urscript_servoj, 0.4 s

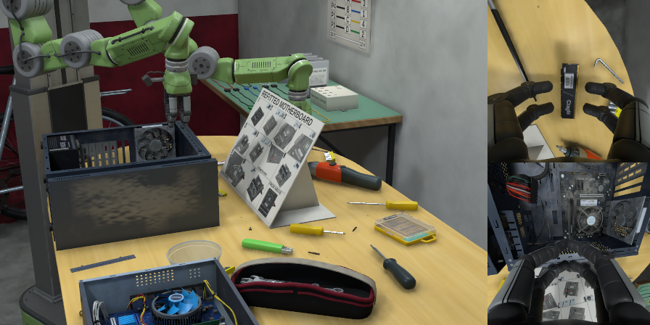R joints -15 6 84 19 120 157 -18, 515 -51 242, -15 9 -99, -83 53 17, 0, tips 19 -9 145, 18 4 146, -18 7 145, -18 -7 145. L joints 34 24 21 48 141 116 -28, 515 487 42, -1 0 -100, 71 70 -1, 43, tips 18 29 131, 18 -30 130, -18 -30 131, -18 30 131. Torso joints 718. Base. Camera 1822 -1274 759, -62 71 -34, 76 65 -2
servoj([-0.2584, 0.1031, 1.4705, 0.3365, 2.0923, 2.7401, -0.3105]) # right
rq_move(255) # right
set_thumb([0.019, -0.009, 0.145]) # right
set_index([0.018, 0.004, 0.146]) # right
set_middle([-0.018, 0.007, 0.145]) # right
set_ring([-0.018, -0.007, 0.145]) # right
servoj([0.5885, 0.4246, 0.3716, 0.8464, 2.4671, 2.0228, -0.4810]) # left
rq_move(168) # left
set_thumb([0.018, 0.029, 0.131]) # left
set_index([0.018, -0.030, 0.130]) # left
set_middle([-0.018, -0.030, 0.131]) # left
set_ring([-0.018, 0.030, 0.131]) # left
set_torso([0.718])
set_base([0.000, 0.000, 0.0000])

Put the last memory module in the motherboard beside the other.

servoj([-0.2581, 0.1022, 1.4710, 0.3370, 2.0926, 2.7399, -0.3107]) # right
set_thumb([0.019, -0.006, 0.144]) # right
set_index([0.018, 0.001, 0.145]) # right
set_middle([-0.018, 0.005, 0.144]) # right
set_ring([-0.018, -0.004, 0.145]) # right
servoj([0.5946, 0.4700, 0.2714, 0.7989, 2.5504, 1.8605, -0.4108]) # left
set_ring([-0.018, 0.029, 0.131]) # left
set_base([0.000, 0.000, -0.0001])
